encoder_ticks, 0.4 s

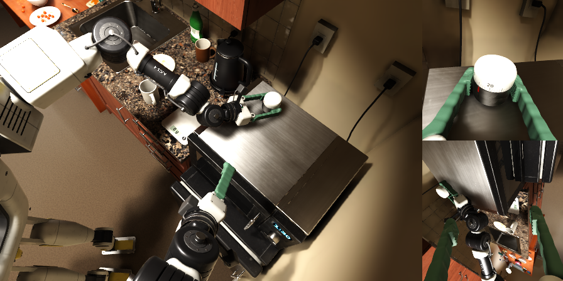R joints 118 4 -68 66 -73 10 20, 632 131 1311, 13 67 -74, -64 -51 -57, 124. L joints -62 137 56 81 -14 -52 -50, 851 488 1162, 89 37 -26, 39 -92 0, 59. Torso joints 527. Camera 629 -47 1912, 1 46 -89, 100 0 1
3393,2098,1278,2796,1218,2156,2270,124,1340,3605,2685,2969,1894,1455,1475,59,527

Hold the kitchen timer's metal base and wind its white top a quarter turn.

3393,2099,1278,2796,1218,2156,2271,124,1340,3605,2684,2968,1896,1456,1475,90,527
